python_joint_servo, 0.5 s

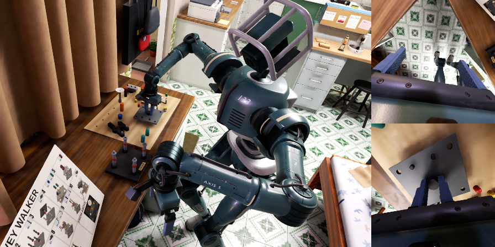R joints 57 92 -85 117 77 -64 -14, 305 -429 53, 0 0 -100, 67 -74 0, 22. L joints 106 53 -95 89 99 -98 36, 496 309 292, 0 0 -100, 0 -100 0, 110. Torso joints 374. Base. Camera 672 685 930, -37 -69 -62, -92 37 15
right.servo_j([0.989, 1.606, -1.486, 2.049, 1.343, -1.120, -0.241])
right.gripper.move(0.022)
left.servo_j([1.850, 0.933, -1.653, 1.549, 1.735, -1.717, 0.623])
left.gripper.move(0.110)
torso.move(0.374)
base.move(0.000, 0.000, 0.000)

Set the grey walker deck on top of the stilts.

right.servo_j([1.102, 1.446, -1.318, 2.142, 1.400, -1.419, 0.342])
right.gripper.move(0.000)
left.servo_j([1.850, 0.934, -1.652, 1.550, 1.735, -1.717, 0.623])
